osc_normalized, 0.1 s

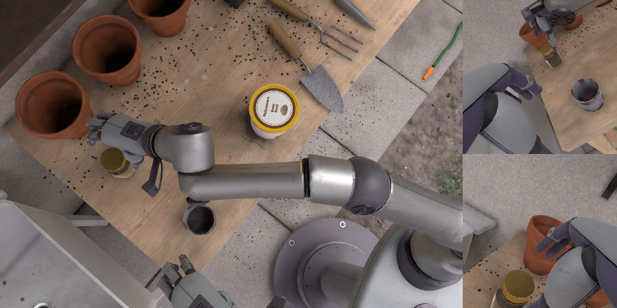R 796 -44 143, 28 22 -93, 96 -11 26, 88, tips 17 -1 137, 27 103 139, 5 104 138, -17 105 134. L 502 115 213, 0 0 -100, -97 23 0, 106, tips 17 12 136, 28 -115 137, 5 -116 138, -18 -116 134. Camera 499 6 975, 8 -18 -98, -91 -42 0

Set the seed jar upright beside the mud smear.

[0.012, 0.000, -0.006, 0.000, 0.000, 0.000, -0.69, 0.000, 0.000, 0.000, 0.000, 0.000, 0.000, 0.000, 0.000, 0.000, 0.000, 0.000, 0.000, 0.000, 0.000, 0.000, 0.000, 0.000, 0.000, -1.00, 0.000, 0.000, 0.000, 0.000, 0.000, 0.000, 0.000, 0.000, 0.000, 0.000, 0.000, 0.000]
